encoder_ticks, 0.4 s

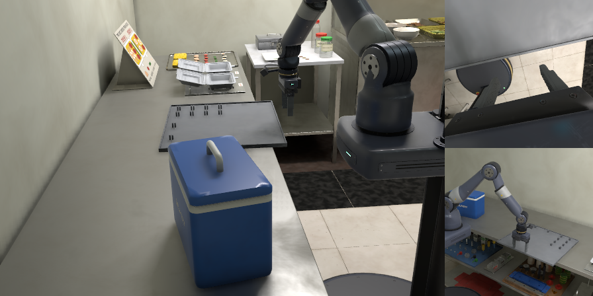R joints 68 55 82 1 42 -71, 242 -451 55, 1 1 -100, 4 -100 -1, 80. Torso joints 582. Base. Camera 541 1224 629, -3 -92 -39, -100 5 -4
2825,2678,2986,2057,2529,1240,80,582,0,0,2048

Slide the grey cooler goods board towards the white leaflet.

2834,2699,2961,2048,2529,1286,80,582,0,0,2048
